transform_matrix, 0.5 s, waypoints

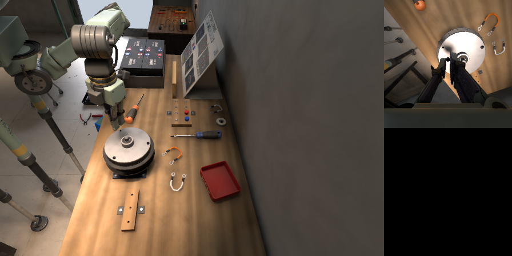R 535 -286 170, 0 -1 -100, 78 -62 0, 8. Camera 649 -766 636, 18 66 -73, 98 -19 7
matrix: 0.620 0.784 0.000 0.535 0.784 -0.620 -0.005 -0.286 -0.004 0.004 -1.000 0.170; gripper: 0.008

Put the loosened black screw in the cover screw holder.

matrix: 0.982 -0.189 0.003 0.547 -0.189 -0.982 -0.002 -0.373 0.004 0.001 -1.000 0.172; gripper: 0.005
